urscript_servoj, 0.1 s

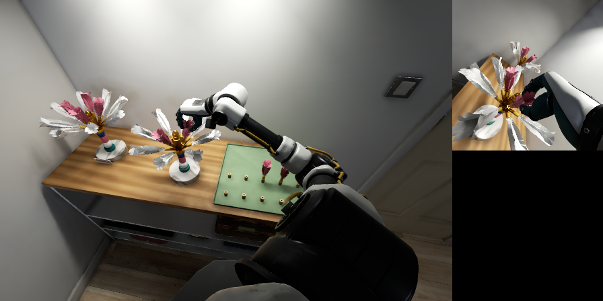R joints 11 52 116 58 -57 -3, 521 -347 1121, 36 9 -93, 84 40 37, 18, tips 15 29 124, 24 62 125, 6 63 125, -10 43 56, -22 41 51. Torso joints 448. Base. Head -46 46. Camera 47 -63 1552, 49 -50 -72, -72 -70 0
servoj([0.1894, 0.9137, 2.0293, 1.0117, -0.9961, -0.0557])
rq_move(207)
set_thumb([0.015, 0.029, 0.124])
set_index([0.024, 0.062, 0.125])
set_middle([0.006, 0.063, 0.125])
set_ring([-0.010, 0.043, 0.056])
set_little([-0.022, 0.041, 0.051])
set_torso([0.448])
set_base([0.000, 0.000, 0.0000])
set_head([-0.7979, 0.8006])

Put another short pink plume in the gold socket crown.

servoj([0.1919, 0.9070, 2.0267, 1.0091, -1.0002, -0.0598])
rq_move(246)
set_thumb([0.017, 0.043, 0.120])
set_index([0.022, 0.053, 0.123])
set_middle([0.006, 0.058, 0.124])
set_ring([-0.011, 0.043, 0.056])
set_little([-0.021, 0.041, 0.051])
set_base([0.000, 0.000, 0.0001])
